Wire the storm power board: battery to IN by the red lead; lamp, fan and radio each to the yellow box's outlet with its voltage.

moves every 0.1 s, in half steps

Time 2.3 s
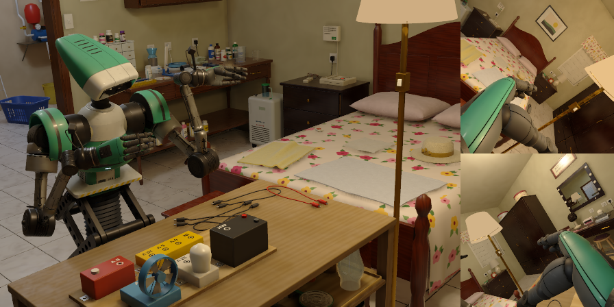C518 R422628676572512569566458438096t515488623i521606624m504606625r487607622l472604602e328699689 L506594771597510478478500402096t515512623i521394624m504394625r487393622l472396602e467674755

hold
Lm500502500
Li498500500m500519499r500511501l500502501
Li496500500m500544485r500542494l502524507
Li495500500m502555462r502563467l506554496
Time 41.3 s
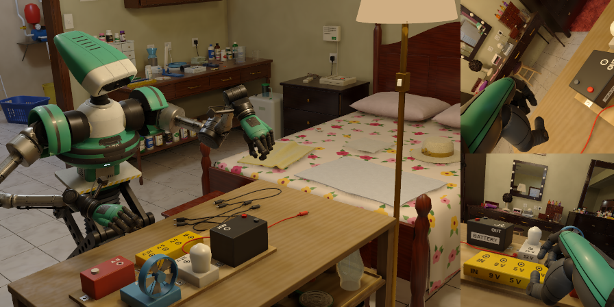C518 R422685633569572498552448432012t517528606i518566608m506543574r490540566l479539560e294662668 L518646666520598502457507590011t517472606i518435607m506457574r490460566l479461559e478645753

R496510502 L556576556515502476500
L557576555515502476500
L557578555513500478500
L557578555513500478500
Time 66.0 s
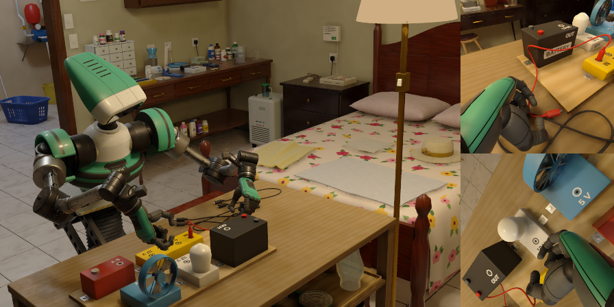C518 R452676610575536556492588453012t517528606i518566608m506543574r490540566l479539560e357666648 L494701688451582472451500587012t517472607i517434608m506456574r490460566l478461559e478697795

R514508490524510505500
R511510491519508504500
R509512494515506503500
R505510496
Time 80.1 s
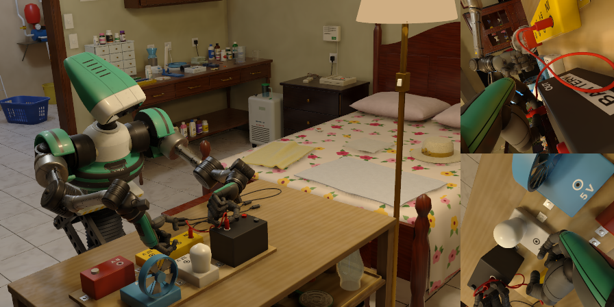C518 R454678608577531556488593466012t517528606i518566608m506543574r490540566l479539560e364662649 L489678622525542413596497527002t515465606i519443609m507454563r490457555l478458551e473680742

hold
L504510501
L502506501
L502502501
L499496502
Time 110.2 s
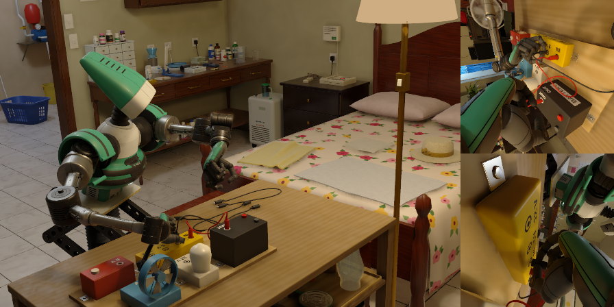C518 R452694636564553555434501575000t517538605i519561608m506545562r490544556l478542550e370662634 L491661657553570452581477554011t518472606i517435608m507457574r490460566l479461560e470647766

hold
hold
hold
hold
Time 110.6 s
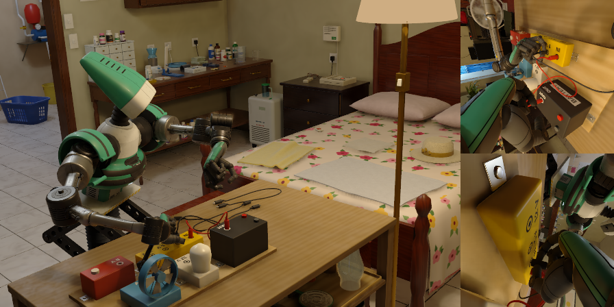C518 R452695636564553555434500575000t518538606i519561608m506545562r490544556l478542550e371662634 L491662657553570452581477554011t518472606i517435608m507457574r490460566l479461560e470647766

R503510495
R505512493
R505514493
R505516493
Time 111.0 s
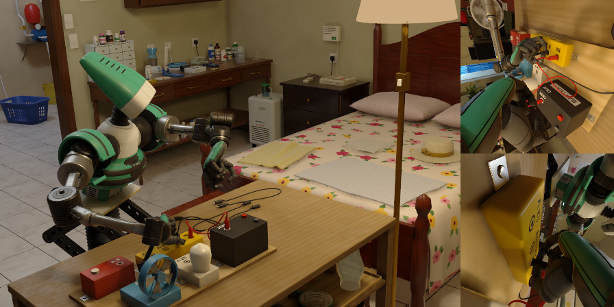C518 R452695635564553555434500575000t518538606i519562608m506545562r490544556l478542550e371662634 L491661657553570452581476554011t518472606i517435608m507457574r490460566l479461560e470647766

hold
Rt502517489
R502514494
hold
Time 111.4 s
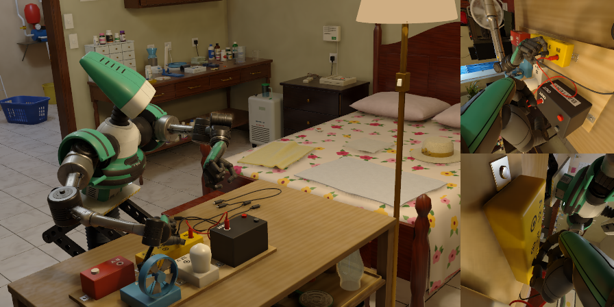C518 R452696635564553555434500575000t516539605i519562608m506545562r490544556l478542550e372663634 L491661657553570452581477554011t518472606i517435608m507457574r490460566l479461560e470647766

hold
R502506497
R501502498
R501498498
R498494499
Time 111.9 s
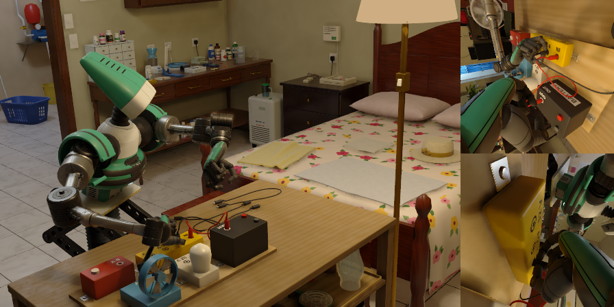C518 R452696635564554555434500575000t516539605i519562608m506545562r490544556l478542550e371662634 L491662656553570452581476554011t518472606i517435608m507457574r490460566l479461560e470647766

R498492499
R498490499
hold
hold
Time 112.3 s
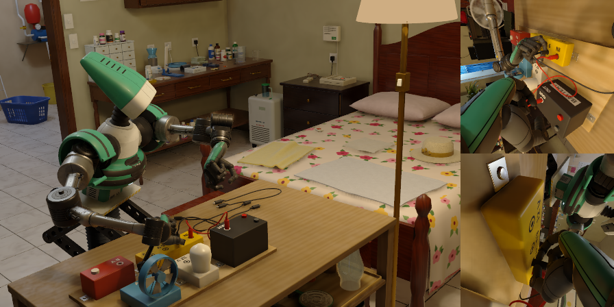C518 R452695635564554555434500575000t517539606i519562609m506545562r490544556l478542550e371662634 L491662656553570452581476554011t518472606i517435608m507457574r490460566l479461560e470647766

hold
R501492498
Rt503513491i502485491
R500494500t501505497i500494497
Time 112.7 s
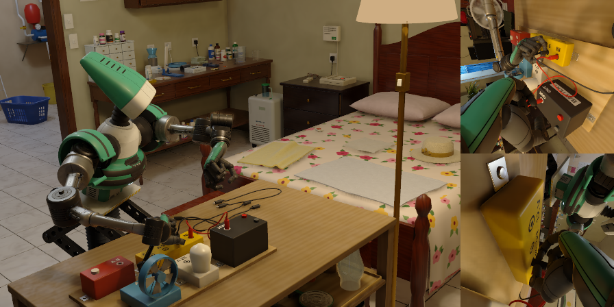C518 R452695635564554555434500575000t518539606i521562609m506545562r490544556l478542550e371662634 L491662656553570452581476554011t518472606i517435608m507457574r490460566l479461560e470647766

R500498497t499499500i499500500
Rt499498500i498501500
Rt499497500i499502500
Rt500497500i499502499
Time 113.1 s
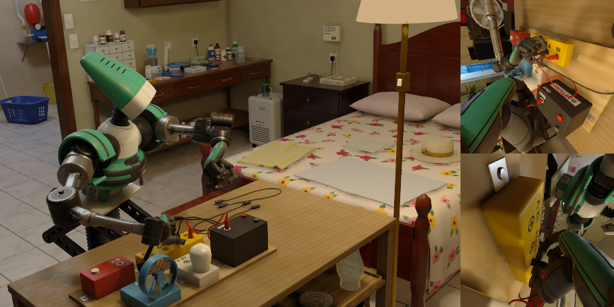C518 R452695635564554555434500576002t518537606i520564609m506545562r490544556l478542550e371662634 L491662656553570452581476554011t518472606i517435608m507457574r490460566l479461560e470647766

Rt500493501i499505499m500499502r500499501l500499501
Rt500493501i499504499m500499506r500499502l501497503
Rt500494501i499501499r500499505l500499504
R499500502t500497500i499498500m500500506r500497505l501499506
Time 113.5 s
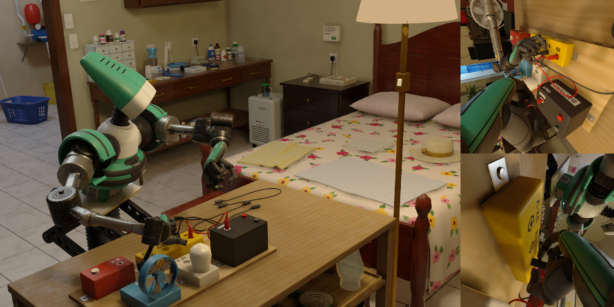C518 R452695635564554555434500576012t517530607i518568608m506544567r490542558l478540553e371662634 L491662656553570452581476554011t518472606i517435608m507457574r490460566l479461560e470647766

Ri499498500m500500506r500498506l500499505
Rr500499505l500500503
Rm500500503l500500502
Rr500500502
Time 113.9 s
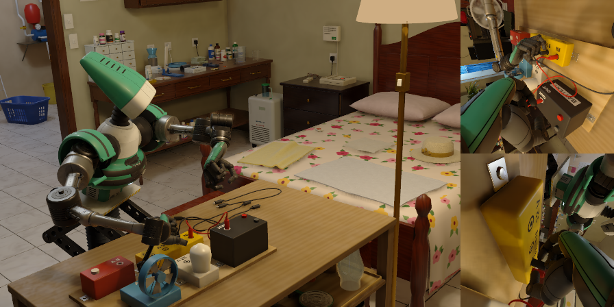C518 R452695635564554555434500575012t517528607i517566608m506544574r490540565l478540559e371662634 L491662656553570452581476554011t518472606i517435608m507457574r490460566l479461560e470647766

hold
Rm500500501r500500501l501500501
R497498498 L500496503
R486490488 L504488515497494505500e515496520
R475480480 L510482531494488508500e527494541
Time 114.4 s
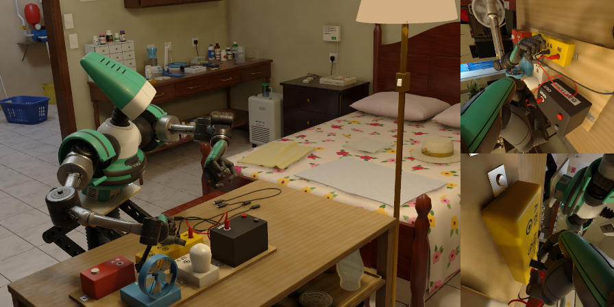C518 R450694633564554555434500575012t517528607i517566608m506544574r490540566l479540559e370662634 L492660658553571452580479557011t518472606i517435608m507457574r490460566l479461560e471647768

R474460482l500499500 L517482549489480512500e536502560
R483438490498498499500 L520480558487476515500e535512571
R497416508491490499500 L523482568485472518500e535520579
R513408524481482499500e524470497 L527486573485472518500e531526581
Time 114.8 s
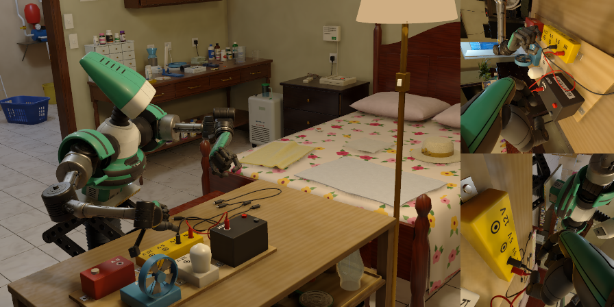C518 R448680633562555556431504572012t517528607i517566608m506544574r490540566l479539559e369658633 L496657671553572455570493572011t518472606i517435608m507457574r490460566l479461560e478649782

R527416538475476497500e531454498 L530486575483470520500e525532579
R530432544472474495500e533442499 L530486575483470520500
R529448545472472495500e532442503 L529488577486470520500
R528458544471472492500e534450504 L527486576486470520500
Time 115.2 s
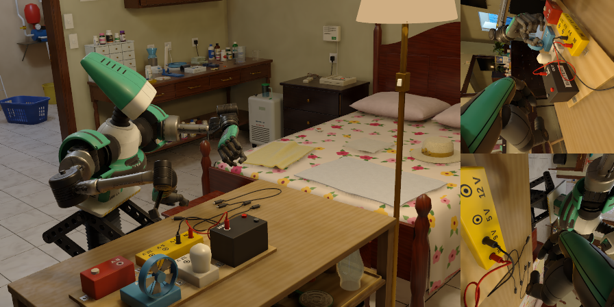C518 R454668641553564555419519555012t517528607i517566608m506544574r490540566l479539559e375648633 L502654687552574458552511585011t518472606i517435608m507457574r490460566l479461560e483655799

R529466545471472492500e531458508 L527486576485470518500
R529472545474474492500e533464509 L529492577485470518500
R531476546474472492500e534466511 L529490577485470518500
R529480545474472489500 L526490577483470520500
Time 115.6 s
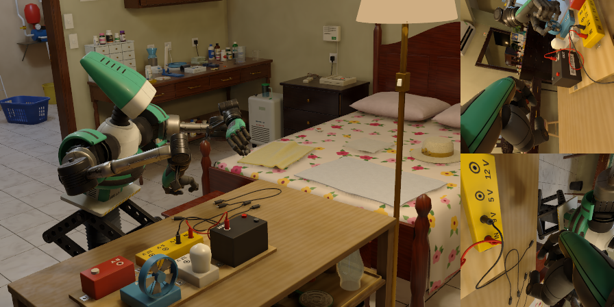C518 R460662651546572552412533533012t517528607i517566608m506544574r490540566l479539559e382640635 L508652703551576460530527591011t518472606i517435608m507457574r490460566l479461560e483658815

R528486544474472489500 L526492577483470520500
R528488544476472488500 L529492577486470520500
R529490542476472488500 L530492575486470520500
R529490542475472487500 L529494577485470518500
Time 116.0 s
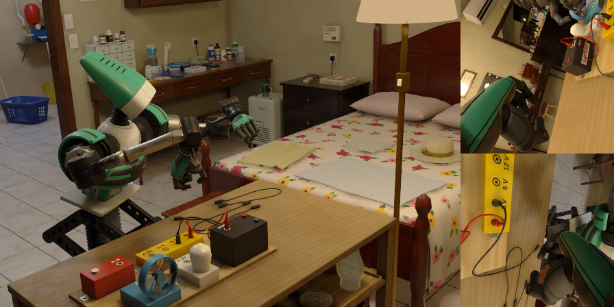C518 R465661658543576549411544511012t517528607i517566608m506544574r490540566l479539559e389636638 L513651717549579462508539592011t518472606i517435608m507457574r490460566l479461560e479661830

R526492543475472487500e524468515 L529494577485470518500
R526494543475472487500e520466517 L529492577485470518500e482498539
R526496543476472485500e520468517 L527492576485470518500e473500559
R527502541478472487500e520472517 L527500576485470518500e469498561
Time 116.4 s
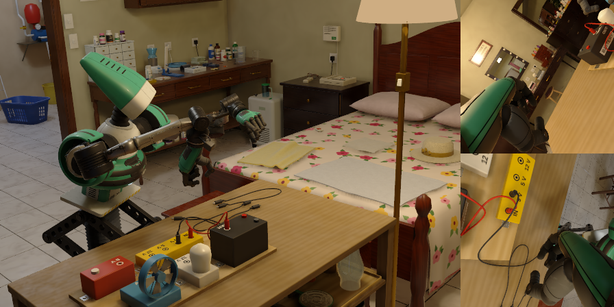C518 R471660667541580544416551484012t517528607i517566608m506544574r490540566l479539559e394630641 L518650733546581463482549585011t518472606i517435608m507457574r490460566l479461560e474663843

R528498540478472487500e519470518 L529494577485470518500e465488561
R524502542478470487500e522478518 L526498577485470521500
R524502542478470487500 L526498574485470518500
R526504540476470485500 L526500570485472518500
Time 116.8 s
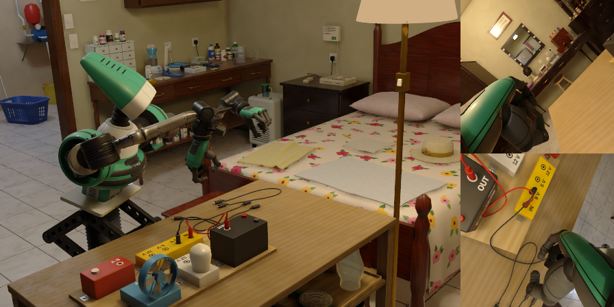C518 R477661676540583539429554455012t517528607i517566608m506544574r490540566l479539559e398625645 L525649751543583463455555571011t518472606i517435608m507457574r490460566l479461560e466660855

R525508537479470485500 L524504563487474518500
R525508537479472485500 L521506554490476515500
R525510537479472485500 L514510542492482511500
R526510540479470485500 L511512530494488508500
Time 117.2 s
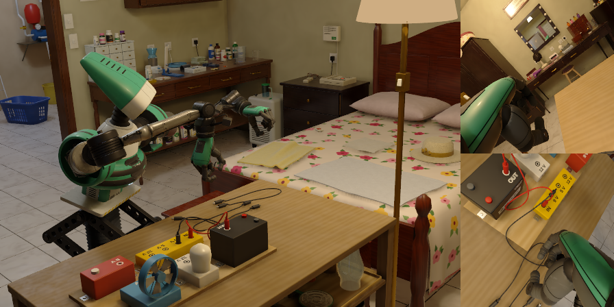C518 R482663684541585534447552434012t517528607i517566608m506544574r490540566l479539559e403623648 L529651761540584463440554558011t518472606i517435608m507457574r490460566l479461560e460658862

R526512540478470487500 L506508516
R524514539478470487500 L502504504500498500500
R525516537479470485500 L500500500
R523518536479470485500
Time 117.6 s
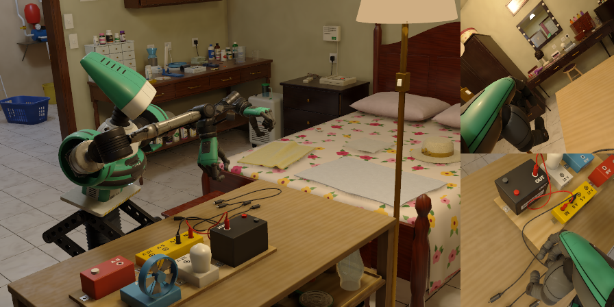C518 R488666692542585530469545416012t517528607i517566608m506544574r490540566l479539559e407622651 L529652762540584463438554557011t518472606i517435608m507457574r490460566l479461560e458658863

R523518536479470485500
R524520539480470486500
R524524539480470486500
R525526537479470485500e516494516
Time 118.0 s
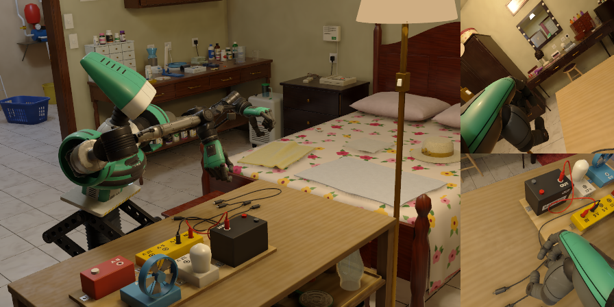C518 R493671700545585527492534406012t517528607i517566608m506544574r490540566l479539559e411622654 L529652763540584463438554557011t518472606i517435608m507457574r490460566l479461560e458658863

R523528536479470485500e516504512
R523530536479470485500e521512512
R525538535480470486500
R526542536480470486500
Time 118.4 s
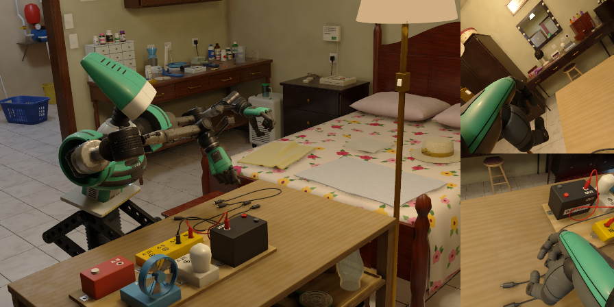C518 R499678707547584525516519403012t517528607i517566608m506544574r490540566l479539559e415624657 L529652762540584463438554557011t518472606i517435608m507457574r490460566l479461560e458658863

R525548535480470486500
R522556535479470485500
R522568531480472486500
R520574524485478490500
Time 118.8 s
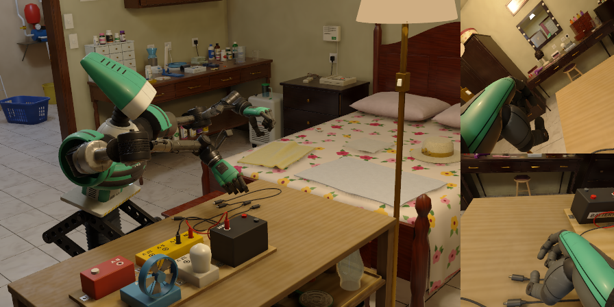C518 R503689713550583523536505407012t517528607i517566608m506544574r490540566l479539559e421628661 L529652763540584463438554557011t518472606i517435608m507457574r490460566l479461560e458658863

R514570515492486494500
R507556507
R503530502
R500510500
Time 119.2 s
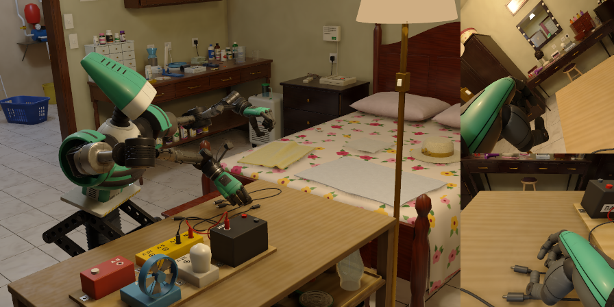C518 R505700716551583523541500409012t517528607i517566608m506544574r490540566l479539559e424633663 L529652762540584463438554557011t518472606i517435608m507457574r490460566l479461560e458658863

hold
hold
R512504504500496500500
R524510507500492500500
R527516510500488500500
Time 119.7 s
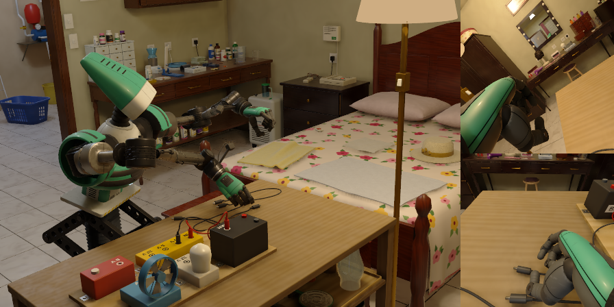C518 R507701716550583524543500410012t517528607i517566608m506544574r490540566l479539559e425634663 L529652762540584463438554557011t518472606i517435608m507457574r490460566l479461560e458658863

R524516507500488500500
R519516504500490500500
R515514503498492499500
R509516504500494500500
